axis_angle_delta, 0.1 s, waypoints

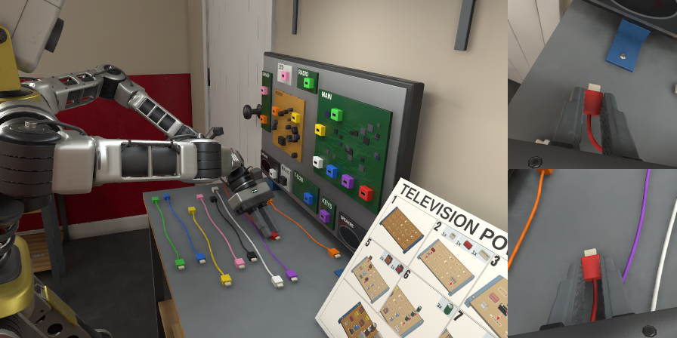R 554 -104 17, 20 -68 -71, -96 -28 0, 17. L 602 199 49, 71 2 -71, 3 -100 0, 17. Base. Camera 39 -873 524, 48 80 -35, 86 -51 1

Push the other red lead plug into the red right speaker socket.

right position: 0.0 0.0 0.1; rotation: 0.49 -0.51 0.70 0.1; gripper: 0.0
left position: 0.0 0.0 0.0; rotation: 0.01 -0.06 1.00 0.6; gripper: 0.0
base: 0.0 0.0 0.0
